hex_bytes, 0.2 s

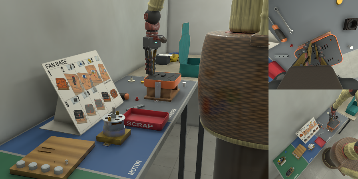R 90 292 1404, 0 100 0, 70 0 71, 14. Base. Camera 414, 0 27 96, 100 0 0

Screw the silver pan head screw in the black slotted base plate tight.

7F67E87FC8017FE31AE5B800800800
